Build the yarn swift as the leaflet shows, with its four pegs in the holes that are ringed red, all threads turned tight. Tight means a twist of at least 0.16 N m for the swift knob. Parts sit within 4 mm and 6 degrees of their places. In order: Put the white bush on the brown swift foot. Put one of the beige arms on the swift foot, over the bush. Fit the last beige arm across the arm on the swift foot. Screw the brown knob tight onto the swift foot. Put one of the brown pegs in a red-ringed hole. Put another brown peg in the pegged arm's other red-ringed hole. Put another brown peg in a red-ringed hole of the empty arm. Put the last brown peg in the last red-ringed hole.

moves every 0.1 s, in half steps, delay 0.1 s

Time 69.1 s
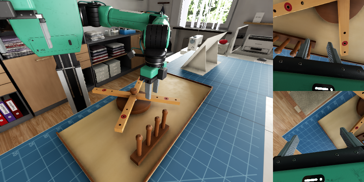C533 R415528351501600500591499541110e329486329 L516573352500600500552500585046e532522445

L550506425500420500500
L542504439498436499500
L527504462499460498500
L515504481499480498500
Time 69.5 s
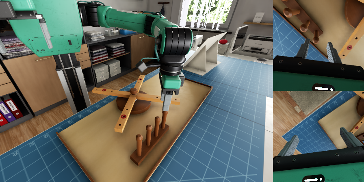C533 R415528350501600500591499541110e329486329 L525574338499600501501499600046e526522431

L508504494
hold
hold
hold
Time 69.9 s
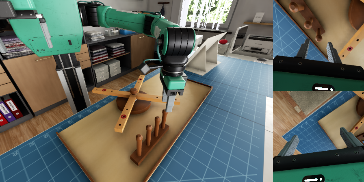C533 R415528351501600500591499541110e329486329 L526574337500600500496500600046e525522429

hold
L502514499
L502526501
L502542501
L502552499
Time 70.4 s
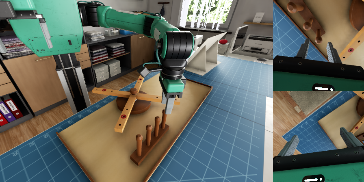C533 R415528351501600500591499541110e329486329 L526577337500600500496500600046e525523429

L503546497
L504530499
L502514499
L502506499
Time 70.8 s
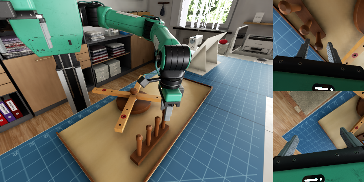C533 R415528350501600500591499541110e329486329 L526584337500600500496500600046e524526429

hold
L505504497500500500472
hold
hold
